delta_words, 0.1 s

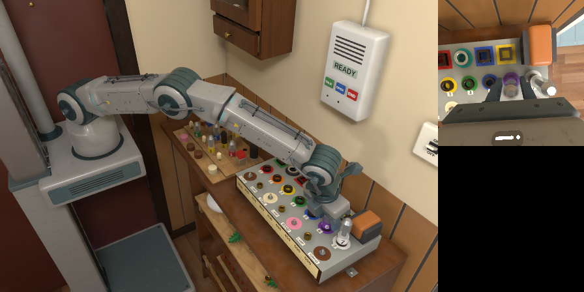R 251 680 558, 25 96 13, 48 0 -88, 38. Base. Camera 776, -3 61 79, 100 5 0

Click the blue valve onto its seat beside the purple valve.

R up 5 tipaway 0 B500500500
